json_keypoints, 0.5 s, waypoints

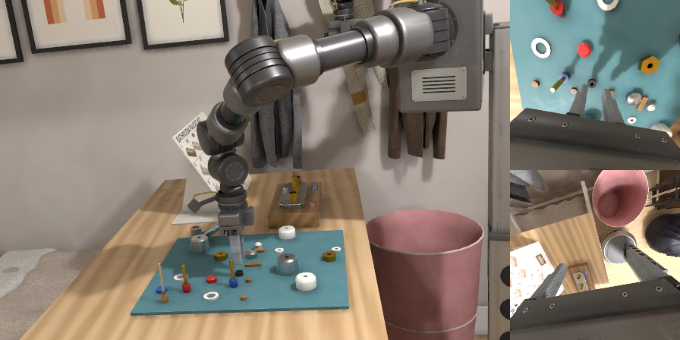R 380 -399 410, 0 0 -100, -97 -24 0, 110. L 466 417 53, 0 0 -100, 24 -97 0, 27. Base. Camera -57 1492 575, 38 -89 -26, -92 -37 -10
{"right": {"points": [380.3, -399.3, 530.5, 443.0, -384.0, 410.2, 316.7, -414.6, 410.7]}, "left": {"points": [466.4, 418.0, 172.8, 471.9, 394.7, 52.9, 460.6, 440.3, 52.7]}, "base": [0.0, 0.0, 0.000]}

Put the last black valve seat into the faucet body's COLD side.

{"right": {"points": [380.6, -399.8, 530.1, 443.1, -384.5, 409.8, 316.8, -415.0, 410.4]}, "left": {"points": [466.2, 424.4, 163.7, 472.3, 401.4, 43.7, 460.9, 447.0, 43.6]}, "base": [0.2, 0.0, 0.000]}
